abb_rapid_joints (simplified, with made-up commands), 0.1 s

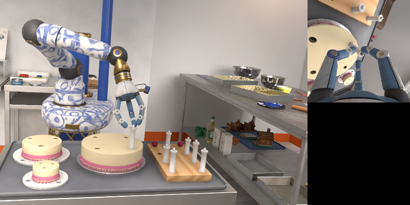R joints 26 61 86 110 89 -58 -87, 537 285 166, 44 28 -85, 90 -9 43, 28, tips 0 -16 146, 13 7 147, -31 18 147. Torso joints 574. Base. Camera 1620 207 480, -97 12 -21, 11 99 9
MoveAbsJ [25.8,61.0,86.3,110.4,89.1,-57.8,-87.1], v10, fine, tool0;
g_MoveTo 28.3;
Set_thumb [0.0,-15.6,146.3];
Set_index [13.4,7.4,146.7];
Set_middle [-31.0,17.6,146.6];
Set_torso [574.4];
Set_base [0.0,0.0,0.0];

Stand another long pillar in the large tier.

MoveAbsJ [23.4,60.4,87.4,108.6,91.1,-58.2,-89.1], v150, fine, tool0;
g_MoveTo 28.2;
Set_thumb [0.0,-15.5,146.3];
Set_index [13.2,7.4,146.7];
Set_middle [-31.6,17.7,146.1];
Set_base [-0.1,0.2,0.0];
